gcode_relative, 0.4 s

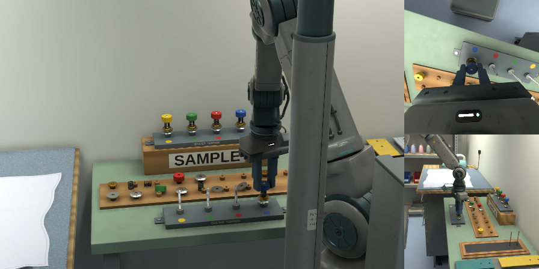R 459 33 74, 0 0 -100, -28 96 0, 27. Base. Camera -845 466 791, 90 -20 -40, -22 -97 -2

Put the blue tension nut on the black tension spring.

G91 G1 X-1.4 Y0.3 Z0.4 A-0.1 B-0.1 C-2.4 S0.0
